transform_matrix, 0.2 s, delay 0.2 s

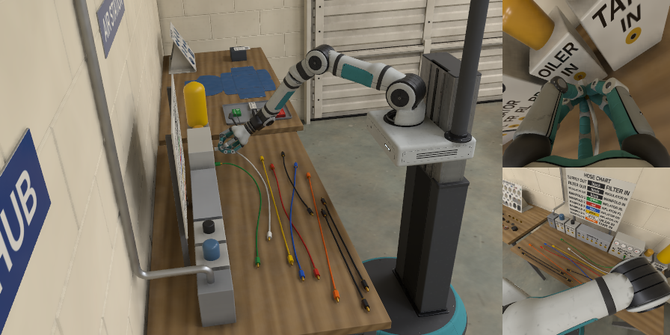R 733 -417 62, 85 1 -53, -53 5 -85, 6, tips 0 -10 140, 11 -4 142, 9 7 142, -9 7 142, -11 -4 143. Base. Camera 804 1659 1118, -9 -87 -49, -99 13 -5
matrix: -0.018 -0.527 0.850 0.733 -0.999 0.049 0.009 -0.417 -0.046 -0.848 -0.528 0.062; gripper: 0.006; thumb: 0.000 -0.010 0.140; index: 0.011 -0.004 0.142; middle: 0.009 0.007 0.142; ring: -0.009 0.007 0.142; little: -0.011 -0.004 0.143
base: 0.000 0.000 0.000

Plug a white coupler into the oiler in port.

matrix: -0.017 -0.527 0.850 0.739 -0.999 0.047 0.010 -0.418 -0.045 -0.849 -0.527 0.064; gripper: 0.014; thumb: 0.000 0.006 0.128; index: -0.019 0.006 0.115; middle: -0.011 -0.016 0.116; ring: 0.011 -0.016 0.116; little: 0.019 0.007 0.115
